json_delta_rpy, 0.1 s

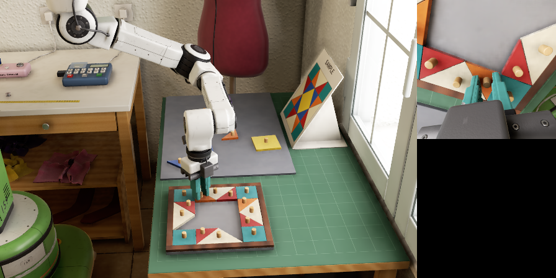R 664 -268 770, 0 0 -100, -84 -54 0, 20. Base. Camera 653 -1467 1652, 3 86 -51, 100 -5 -3

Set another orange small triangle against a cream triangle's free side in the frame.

{"arm": {"position": {"x": 0.2, "y": 1.4, "z": 8.0}}}
